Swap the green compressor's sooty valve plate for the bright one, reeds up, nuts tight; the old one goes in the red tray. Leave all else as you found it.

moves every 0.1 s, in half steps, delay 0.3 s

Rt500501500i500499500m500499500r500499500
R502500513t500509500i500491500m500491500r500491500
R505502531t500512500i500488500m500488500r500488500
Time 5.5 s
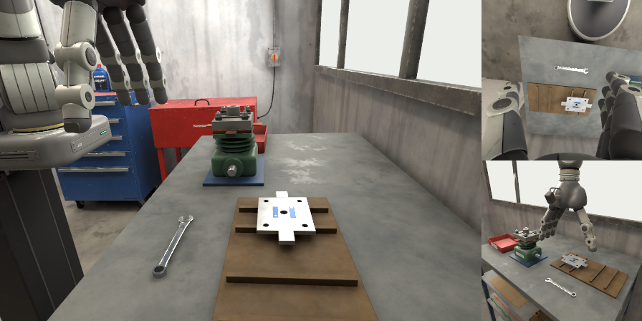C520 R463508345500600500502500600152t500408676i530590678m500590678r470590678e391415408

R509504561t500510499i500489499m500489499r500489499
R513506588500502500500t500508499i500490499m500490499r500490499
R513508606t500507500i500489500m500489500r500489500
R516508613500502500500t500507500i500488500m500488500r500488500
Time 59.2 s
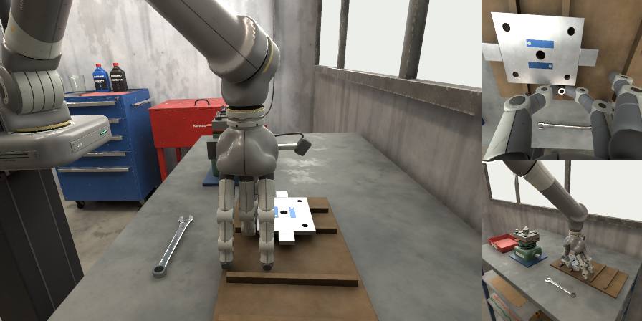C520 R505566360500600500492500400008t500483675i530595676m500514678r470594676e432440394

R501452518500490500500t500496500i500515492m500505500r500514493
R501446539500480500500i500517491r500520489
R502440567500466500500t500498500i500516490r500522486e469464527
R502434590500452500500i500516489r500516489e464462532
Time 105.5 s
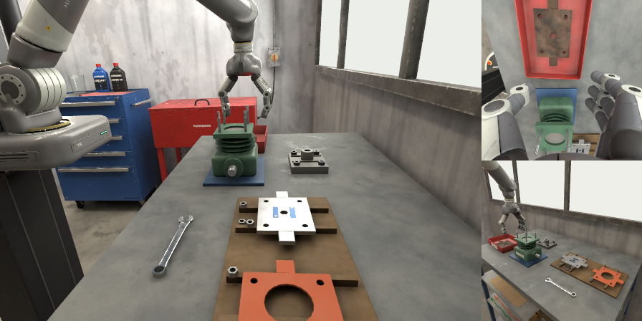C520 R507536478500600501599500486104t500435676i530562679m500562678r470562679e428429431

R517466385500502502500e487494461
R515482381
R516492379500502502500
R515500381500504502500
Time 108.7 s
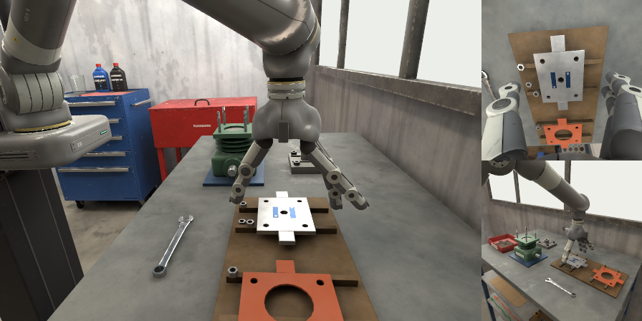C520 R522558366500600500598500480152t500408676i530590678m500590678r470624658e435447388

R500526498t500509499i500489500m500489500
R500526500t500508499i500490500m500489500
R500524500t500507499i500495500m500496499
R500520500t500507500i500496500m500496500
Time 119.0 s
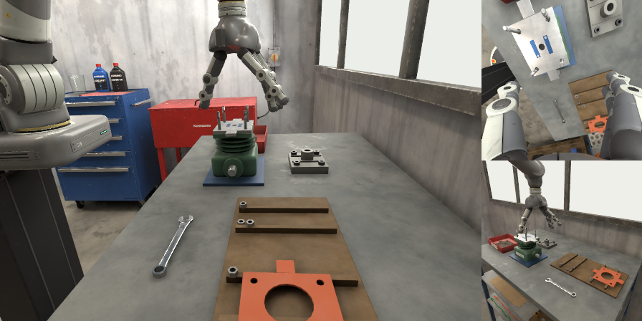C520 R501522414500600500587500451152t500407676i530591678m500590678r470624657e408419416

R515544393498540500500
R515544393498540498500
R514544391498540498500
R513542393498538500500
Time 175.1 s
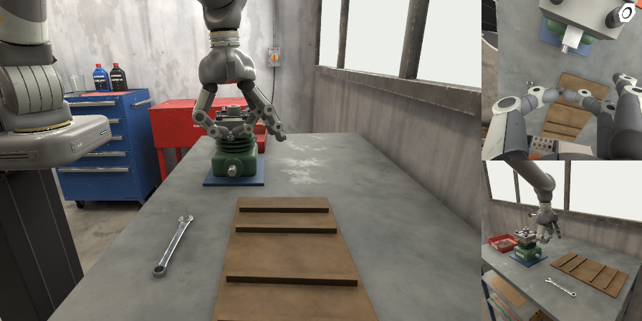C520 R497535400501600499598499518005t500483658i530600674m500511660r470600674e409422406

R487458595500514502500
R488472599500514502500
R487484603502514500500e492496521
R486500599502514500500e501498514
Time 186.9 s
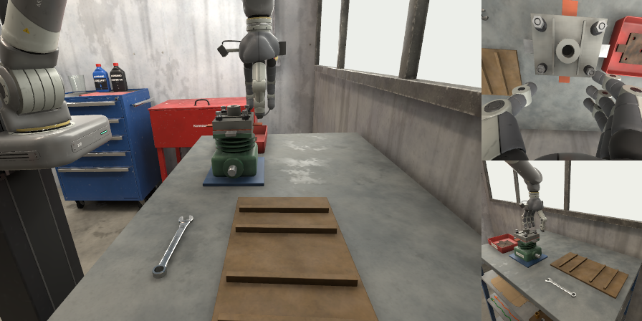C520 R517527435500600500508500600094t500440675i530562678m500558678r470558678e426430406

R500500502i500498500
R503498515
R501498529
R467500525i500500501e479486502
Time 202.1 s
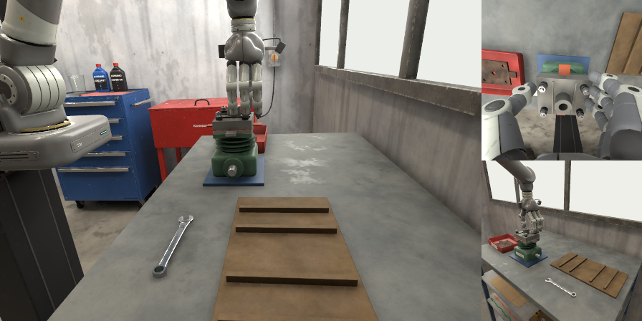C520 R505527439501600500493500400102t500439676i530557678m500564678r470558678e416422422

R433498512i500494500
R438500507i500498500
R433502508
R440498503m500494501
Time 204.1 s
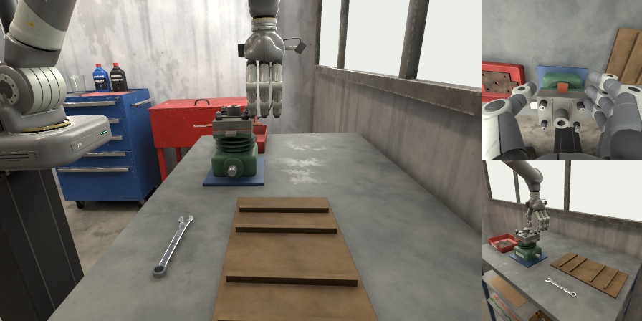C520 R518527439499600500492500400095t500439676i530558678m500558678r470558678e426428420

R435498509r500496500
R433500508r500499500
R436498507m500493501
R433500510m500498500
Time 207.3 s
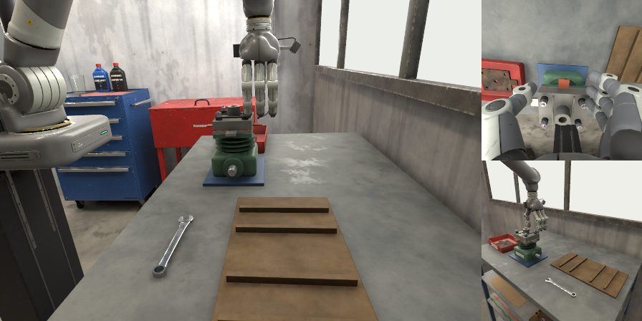C520 R514527438500600500493500400095t500440676i530558679m500558678r470563678e424426420

R433500508m500492501
R436498507t500499500
R431500512i500494500m500499500r500498500
R435500511i500496500r500494500
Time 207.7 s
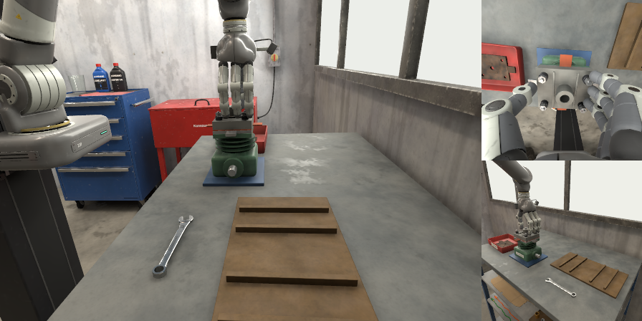C520 R500527440501600500493500400096t500440676i530562678m500560678r470558678e412420422

R436502507r500498500
R435498509m500492500
R447498499i500499500m500497500
R466500484i500493500
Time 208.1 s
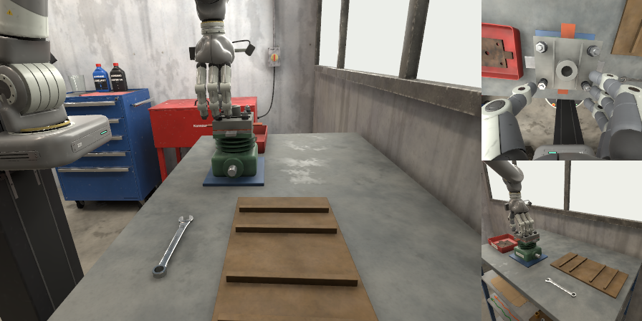C520 R486527441501600500493500400099t500440676i530558678m500562678r470558678e400415426

R509500473
R557500478i500499500
R588502487
R595502493
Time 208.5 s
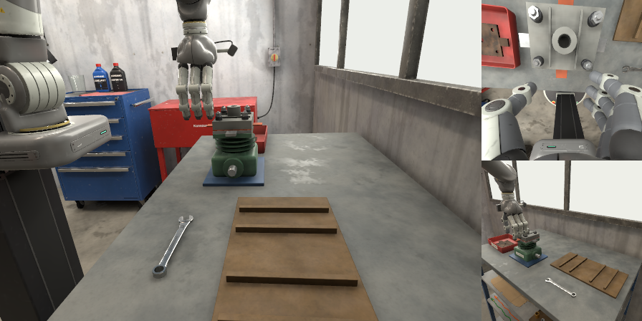C520 R477527439501600500492500400095t500440676i530558678m500558678r470558678e390412428

R600500487t500504500e582532472
R596504487t500505500e580536474
R591500490t500502500e576538483
R597498491e573542489
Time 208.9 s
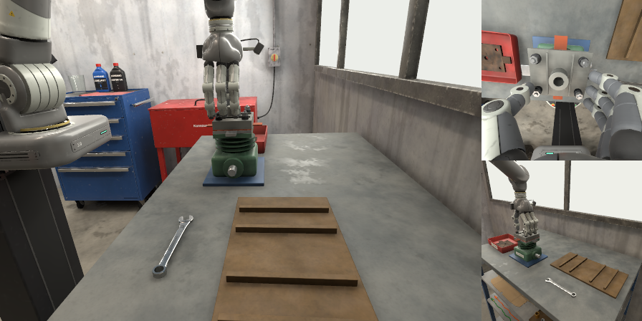C520 R496527437499600500493500400097t500437676i530558678m500558678r470558678e404416424

R578504496t500506501
R539502519t500502500
R495496530
R460498519
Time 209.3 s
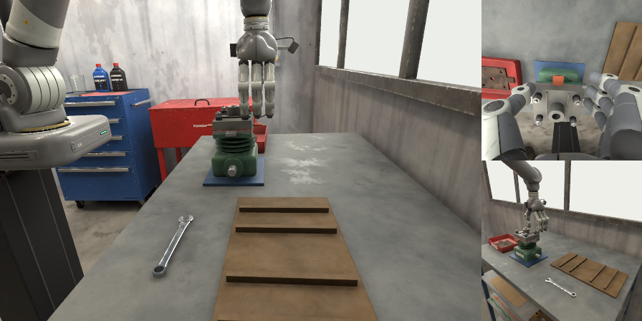C520 R514527435499600500493500400097t500438676i530558678m500558678r470558678e422425419

R442498506m500501500
R431498508
R433498510r500494500
R435500509r500498500
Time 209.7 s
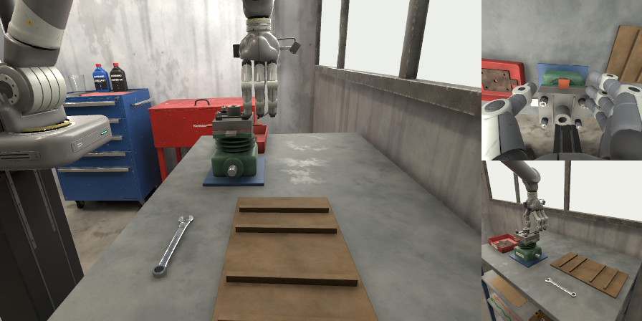C520 R514527438500600499493500400094t500440676i530558678m500558678r470563678e424426421

R435500509m500492501
R436500507
R431502512m500499500r500499500
R435500511i500496500
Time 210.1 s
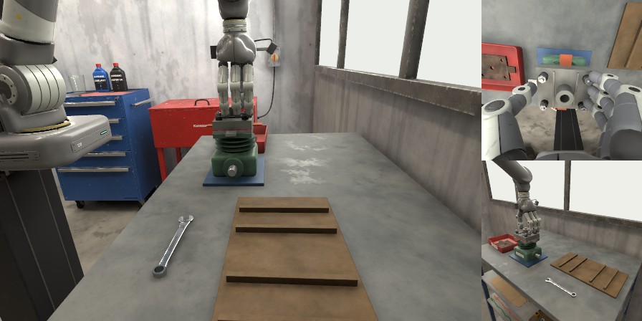C520 R501527440501600500493500400097t500440676i530562678m500560678r470558678e412420423

R433500508i500499500
R435498509m500492500
R450500505m500497500
R473502505i500492500
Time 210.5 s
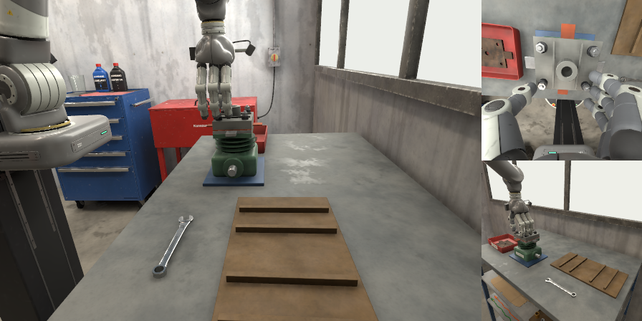C520 R486527441501600500493500400099t500440676i530558678m500563678r470558678e400415426

Ri500494500
Ri500496500
hold
R497500491
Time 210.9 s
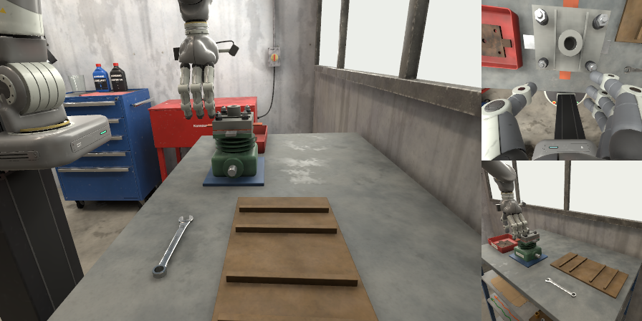C520 R478527442501600500492500400094t500440676i530559678m500558678r470558678e391413429

R494500477i500497501
R513500472i500499500
R554498481i500501500
R587502491i500502500
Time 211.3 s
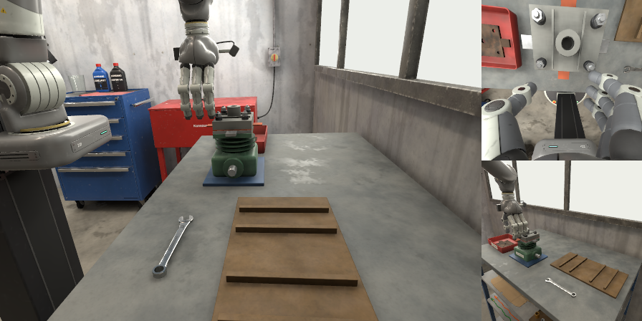C520 R478527441500600500492500400095t500440676i530556678m500558678r470558678e391413428

R595502493i500502500e585526469
R598500485e583532470
R594504486t500504501
R591502492
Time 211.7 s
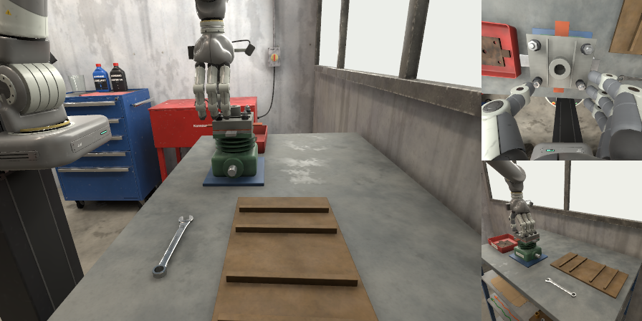C520 R490526438500600500493500400100t500435675i530557678m500558678r470558678e400415425

R597498491
R578504494
R539502519t500502500
R494496531
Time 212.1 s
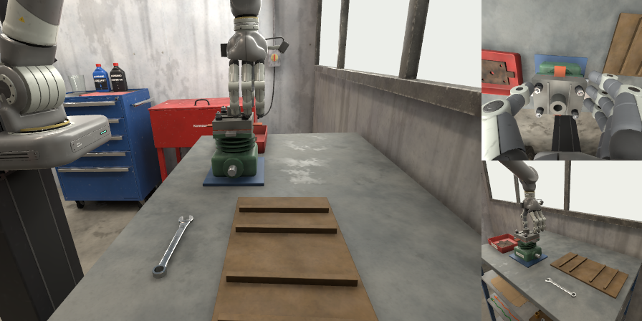C520 R511526436499600500493500400098t500437676i530558678m500558678r470558678e418423420

R460496519
R442498506
R431500508
R435498511r500494501
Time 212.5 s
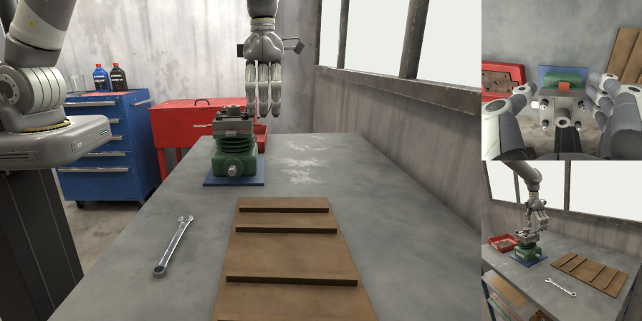C520 R517527439500600500492500400094t500440676i530558678m500558678r470559678e426428421

R435500509
R435500509m500493501r500499500
R436500507
R431502512r500499500
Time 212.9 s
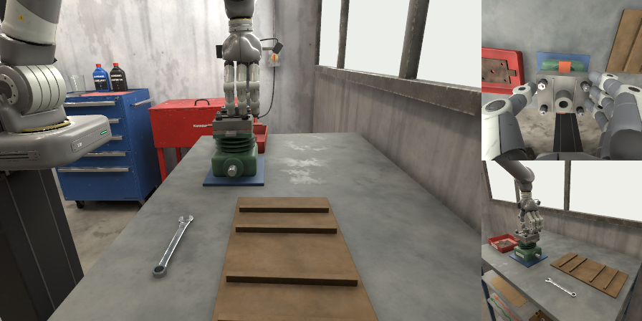C520 R503527440500600500493500400099t500440676i530558678m500563677r470558678e415421422

R435498511i500496500r500495500
R435500509i500499500m500497500
R435500511t500499500m500492500r500499500
R447500499m500497500
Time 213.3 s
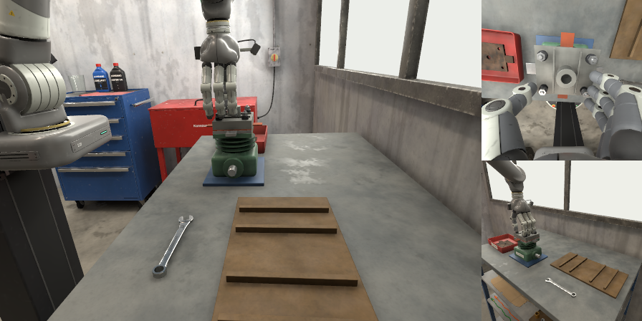C520 R490527441501600499493500400100t500440676i530559678m500564678r470559678e403416425

R467500482i500492501m500499500
R509500473m500501500
R556500480i500499500
R587502489e581522466
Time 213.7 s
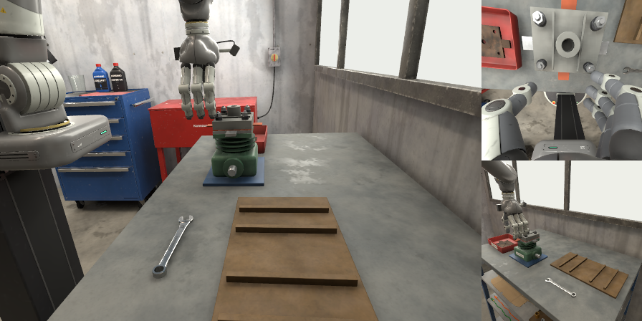C520 R477527441501600500492500400094t500440676i530560678m500557678r470558678e391413429

R595502493
R599500483
R596504487t500504500
R593500492
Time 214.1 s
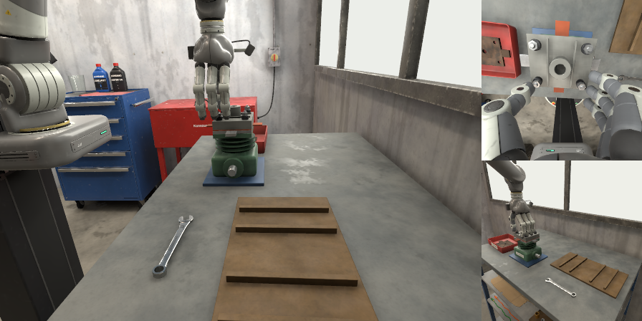C520 R490527438500600500493500400100t500435676i530558678m500558678r470558678e400415425

R597498491
R576504495t500506500
R537502519t500502500
R495496530
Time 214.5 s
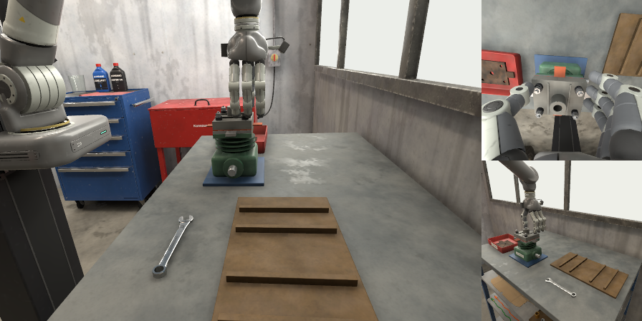C520 R511526436499600500493500400098t500437676i530558678m500558678r470558678e418423420

R462496520
R442498506
R431500508
R435498511r500494500
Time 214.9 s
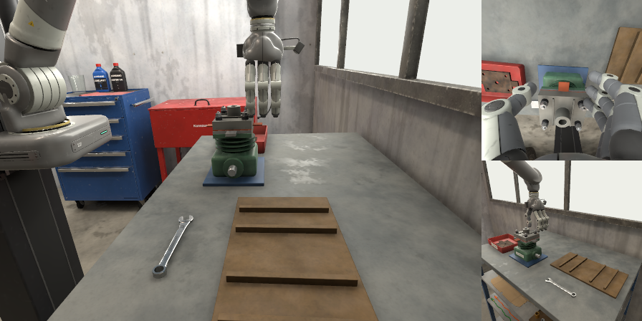C520 R517527439500600500492500400095t500440676i530558678m500558678r470559678e426427421

R437500509m500497500r500498500
R435500509m500492501
R436500507
R431502512m500499500
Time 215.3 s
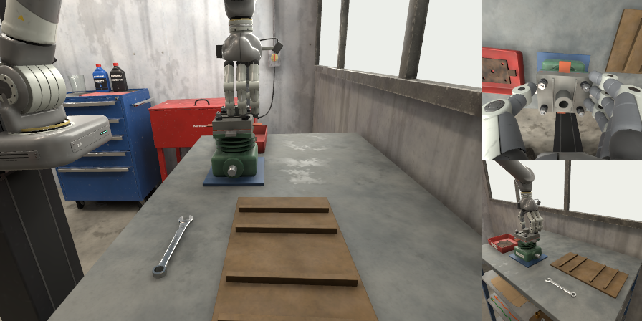C520 R503527440500600500493500400100t500440676i530558678m500563678r470558678e415421422

R435500511i500496501
R431502508i500499500
R433500508m500492500
R450500505m500497500
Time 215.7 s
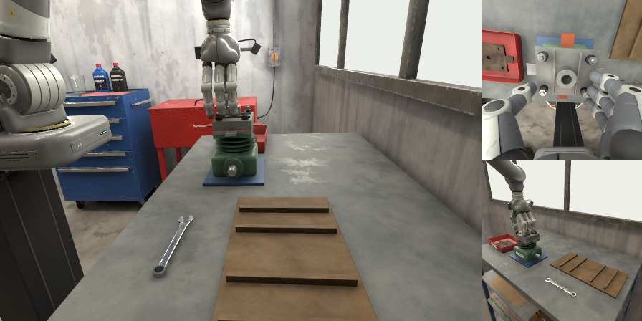C520 R490527441501600499493500400101t500440676i530559678m500564678r470559678e403416425

R475500506i500492500m500499500
Ri500494500
Ri500498500
hold
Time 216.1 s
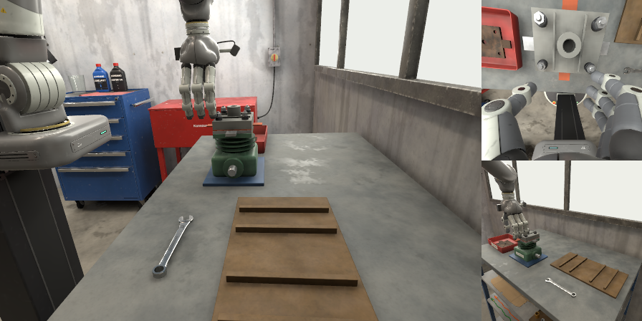C520 R478527442501600500492500400095t500440676i530560678m500558678r470558678e391413429

hold
R502490500i500500501
R502478500
R500472500
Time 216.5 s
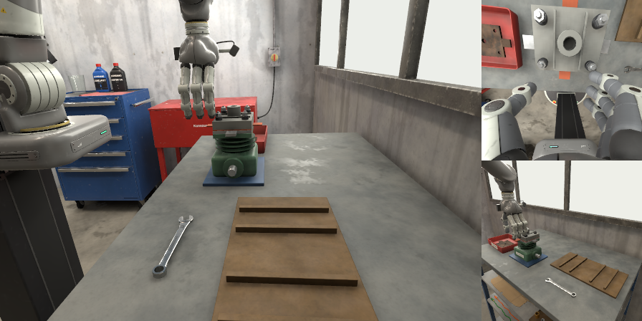C520 R478527442500600500492500400095t500440676i530558678m500558678r470558678e391413429

R500470500
R500474500
R500480500
hold
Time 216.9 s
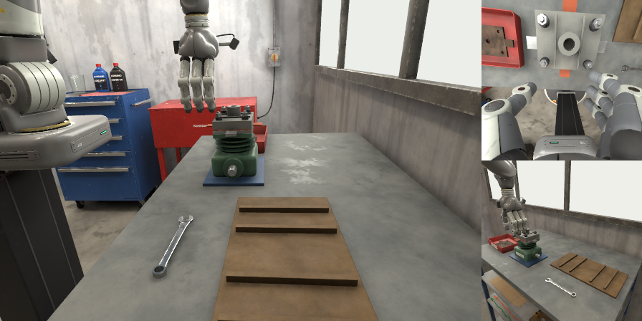C520 R478522442500600500492500400095t500440676i530558678m500558678r470558678e389412429

R500496500
hold
hold
Ri500501500m500501500r500501500
